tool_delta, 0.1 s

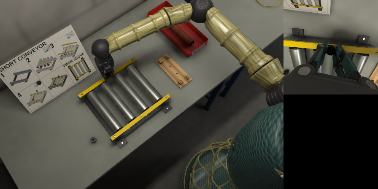R -188 1260 688, -1 100 0, 89 0 46, 25. Base. Camera 1371, -1 91 41, 100 1 0

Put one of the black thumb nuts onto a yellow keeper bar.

R499499502501499551475 B500500500
